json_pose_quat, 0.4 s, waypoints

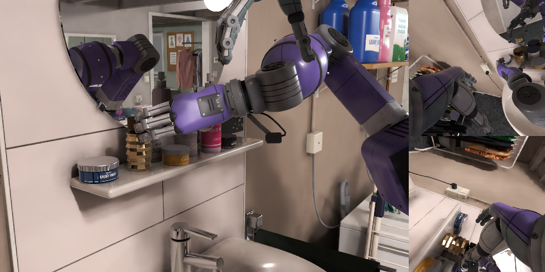R 558 -218 1301, 57 -74 -35, 79 61 0, 74, tips 15 2 125, 21 91 126, 4 92 125, -12 92 122. L 418 -41 1437, 0 0 -100, -100 0 0, 96, tips 15 12 123, 21 -106 124, 4 -106 125, -13 -107 122. Camera 574 512 1436, -12 -97 -20, -99 13 -1
{"right": {"position": [0.558, -0.218, 1.301], "rotation": [0.511, 0.361, 0.739, -0.252], "gripper": 0.074, "thumb": [0.015, 0.002, 0.125], "index": [0.021, 0.091, 0.126], "middle": [0.004, 0.092, 0.125], "ring": [-0.012, 0.092, 0.122]}, "left": {"position": [0.418, -0.041, 1.437], "rotation": [0.001, 0.708, -0.706, 0.000], "gripper": 0.096, "thumb": [0.015, 0.012, 0.123], "index": [0.021, -0.106, 0.124], "middle": [0.004, -0.106, 0.125], "ring": [-0.013, -0.107, 0.122]}}

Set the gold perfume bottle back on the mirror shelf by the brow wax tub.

{"right": {"position": [0.597, -0.268, 1.281], "rotation": [0.498, 0.404, 0.715, -0.279], "index": [0.021, 0.090, 0.126], "middle": [0.004, 0.090, 0.125], "ring": [-0.012, 0.090, 0.122]}}
